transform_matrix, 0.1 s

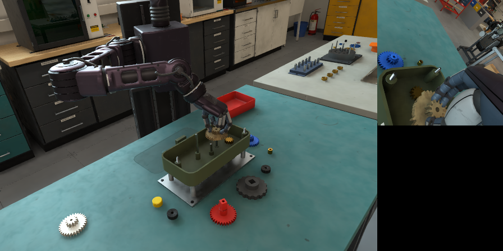R 440 19 116, 0 0 -100, 56 83 0, 20, tips 12 23 104, 20 54 105, 6 56 105, -8 34 53, -17 33 48. Camera 1030 -274 518, -81 29 -51, 37 93 -6
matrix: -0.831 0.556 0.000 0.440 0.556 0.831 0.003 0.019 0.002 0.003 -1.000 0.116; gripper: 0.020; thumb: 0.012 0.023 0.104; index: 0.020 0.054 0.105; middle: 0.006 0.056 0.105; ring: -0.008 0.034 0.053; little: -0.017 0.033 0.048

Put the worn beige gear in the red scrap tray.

matrix: -0.848 0.531 0.000 0.429 0.531 0.848 0.005 0.027 0.003 0.004 -1.000 0.148; gripper: 0.004; thumb: 0.014 0.035 0.101; index: 0.019 0.048 0.104; middle: 0.005 0.049 0.102; ring: -0.008 0.034 0.051; little: -0.017 0.033 0.046
